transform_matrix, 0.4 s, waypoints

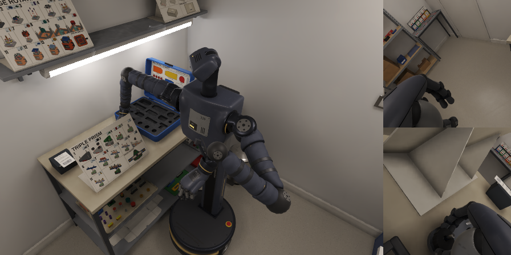R 148 -636 32, 1 1 -100, 92 38 1, 33, tips 15 22 125, 24 69 126, 7 70 125, -10 42 56, -22 41 51. L 436 202 385, 0 0 -100, -94 34 0, 21, tips 15 -29 125, 24 -65 125, 7 -65 125, -10 -41 66, -21 -39 60. Base. Camera 880 552 1192, -61 -47 -64, -63 78 2
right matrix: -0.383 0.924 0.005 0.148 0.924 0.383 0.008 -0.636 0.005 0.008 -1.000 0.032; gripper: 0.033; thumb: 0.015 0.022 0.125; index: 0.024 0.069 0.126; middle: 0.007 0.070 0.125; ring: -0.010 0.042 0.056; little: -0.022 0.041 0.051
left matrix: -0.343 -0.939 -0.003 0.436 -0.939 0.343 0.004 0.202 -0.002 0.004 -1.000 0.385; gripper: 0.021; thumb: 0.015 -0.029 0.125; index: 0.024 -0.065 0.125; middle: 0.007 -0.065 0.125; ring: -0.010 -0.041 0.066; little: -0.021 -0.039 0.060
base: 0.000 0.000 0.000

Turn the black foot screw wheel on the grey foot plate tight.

right matrix: 0.034 0.999 0.003 0.147 0.999 -0.034 0.004 -0.636 0.004 0.003 -1.000 0.032; gripper: 0.032; thumb: 0.015 0.021 0.125; index: 0.024 0.071 0.126; middle: 0.007 0.072 0.125; ring: -0.010 0.042 0.057; little: -0.022 0.041 0.052
left matrix: -0.343 -0.939 -0.004 0.437 -0.939 0.343 0.003 0.202 -0.002 0.004 -1.000 0.385; gripper: 0.022; thumb: 0.015 -0.028 0.125; index: 0.024 -0.066 0.126; little: -0.022 -0.039 0.059
